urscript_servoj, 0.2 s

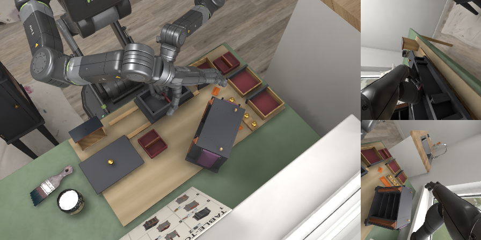R joints 94 16 -55 60 85 -74 -57, 652 -31 1116, 48 4 -88, 1 100 5, 96, tips 15 -35 109, 21 127 110, 4 128 110, -13 128 107, -30 123 86. L joints 48 29 -59 115 44 -60 -35, 454 -13 845, 56 -5 -83, 6 100 -2, 0, tips 16 -39 123, 23 -55 125, 6 -54 125, -10 -41 58, -20 -38 54. Torso joints 255. Base. Camera 967 -325 1887, -34 26 -90, 59 81 1
servoj([1.6435, 0.2791, -0.9586, 1.0548, 1.4922, -1.2877, -0.9993]) # right
rq_move(0) # right
set_thumb([0.015, -0.035, 0.109]) # right
set_index([0.021, 0.127, 0.110]) # right
set_middle([0.004, 0.128, 0.110]) # right
set_ring([-0.013, 0.128, 0.107]) # right
set_little([-0.030, 0.123, 0.086]) # right
servoj([0.8318, 0.4994, -1.0225, 2.0102, 0.7717, -1.0517, -0.6143]) # left
rq_move(254) # left
set_thumb([0.016, -0.039, 0.123]) # left
set_index([0.023, -0.055, 0.125]) # left
set_middle([0.006, -0.054, 0.125]) # left
set_ring([-0.010, -0.041, 0.058]) # left
set_little([-0.020, -0.038, 0.054]) # left
set_torso([0.255])
set_base([0.000, 0.000, 0.0000])

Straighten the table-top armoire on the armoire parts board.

servoj([1.6148, 0.2557, -0.9783, 1.0502, 1.4248, -1.2189, -0.8379]) # right
set_thumb([0.015, -0.030, 0.112]) # right
set_index([0.021, 0.121, 0.114]) # right
set_middle([0.004, 0.123, 0.114]) # right
set_ring([-0.013, 0.124, 0.110]) # right
set_little([-0.029, 0.120, 0.089]) # right
servoj([0.8326, 0.4995, -1.0219, 2.0115, 0.7723, -1.0533, -0.6135]) # left
set_thumb([0.018, -0.064, 0.112]) # left
set_index([0.021, -0.042, 0.119]) # left
set_middle([0.005, -0.042, 0.119]) # left
set_ring([-0.010, -0.041, 0.057]) # left
set_little([-0.019, -0.038, 0.054]) # left
